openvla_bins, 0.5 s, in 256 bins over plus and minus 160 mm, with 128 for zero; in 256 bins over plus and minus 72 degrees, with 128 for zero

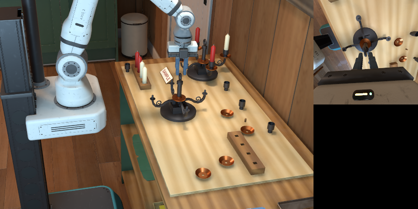R 96 -130 1740, -2 86 52, 100 -2 8, 18. Base. Camera 998, 3 -85 -52

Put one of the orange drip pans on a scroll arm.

158 161 78 127 157 146 160 128 128 128
